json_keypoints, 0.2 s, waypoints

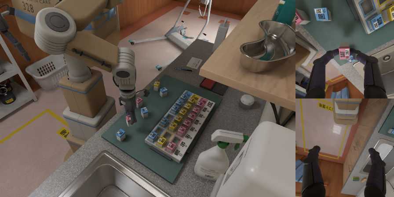R 284 -12 1274, 0 0 -100, 0 100 0, 126, tips 0 -74 146, 0 74 147. L 212 412 1010, 0 1 -100, 71 70 0, 21, tips 0 19 145, 0 -19 146. Base. Camera 671 660 1640, -67 -25 -70, -35 94 1
{"right": {"points": [283.9, -12.0, 1394.2, 283.7, -85.4, 1274.4, 283.7, 60.7, 1274.0], "thumb": [0.0, -74.4, 146.1], "index": [0.0, 73.6, 146.7]}, "left": {"points": [212.7, 411.1, 1130.2, 226.8, 426.2, 1010.2, 197.6, 397.3, 1010.2], "thumb": [0.0, 18.6, 145.5], "index": [0.0, -19.2, 145.9]}, "base": [0.0, 0.0, 0.000]}

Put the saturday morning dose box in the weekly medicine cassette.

{"right": {"points": [283.6, -11.7, 1394.2, 283.6, -85.1, 1274.4, 283.5, 61.0, 1274.0]}, "left": {"points": [210.6, 447.6, 1143.2, 222.8, 451.6, 1023.1, 197.8, 443.8, 1023.2], "thumb": [0.0, 11.5, 143.0], "index": [0.0, -6.3, 142.0]}, "base": [-0.1, 0.0, 0.000]}
